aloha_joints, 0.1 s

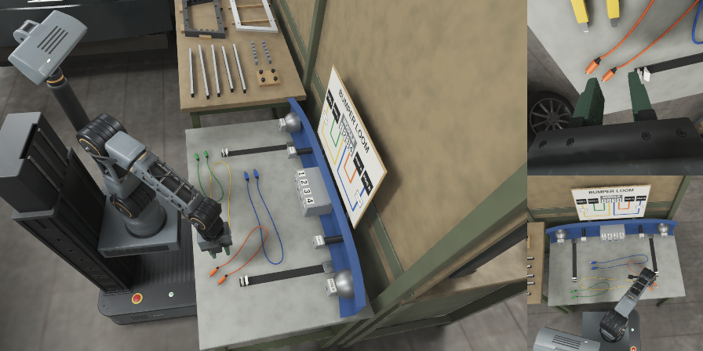R joints 37 -4 124 -4 48 52, 345 -223 104, 14 -17 -98, 99 7 12, 33. Torso joints 278. Base. Camera 401 -647 1092, 10 57 -81, 99 -13 3
[0.638, -0.071, 2.172, -0.071, 0.833, 0.913, 0.35, 0.278, 0.000, 0.000, 0.000]

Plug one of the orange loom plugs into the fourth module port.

[0.654, -0.021, 2.148, -0.109, 0.878, 1.195, 0.33, 0.278, 0.000, 0.000, 0.000]
